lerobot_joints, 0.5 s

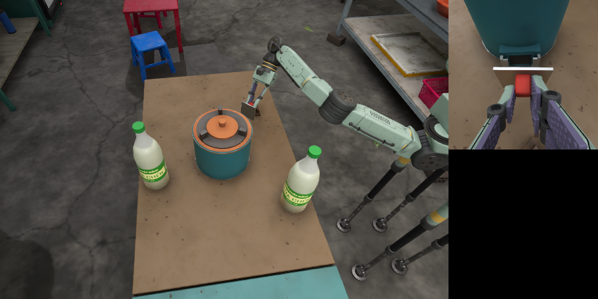R joints 15 109 99 58 108 113 -112, 800 -323 129, 44 52 -73, 77 -64 0, 18. Torso joints 617. Base. Camera 984 548 919, -5 -62 -78, -100 7 1
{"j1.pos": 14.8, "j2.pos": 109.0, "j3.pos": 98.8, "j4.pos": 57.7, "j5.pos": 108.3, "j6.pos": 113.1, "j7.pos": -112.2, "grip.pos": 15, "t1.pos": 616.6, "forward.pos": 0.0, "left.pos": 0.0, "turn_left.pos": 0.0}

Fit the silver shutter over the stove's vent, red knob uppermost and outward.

{"j1.pos": 15.3, "j2.pos": 108.9, "j3.pos": 99.4, "j4.pos": 54.9, "j5.pos": 108.6, "j6.pos": 113.9, "j7.pos": -112.5, "grip.pos": 0, "t1.pos": 616.6, "forward.pos": 0.1, "left.pos": 0.1, "turn_left.pos": 0.0}
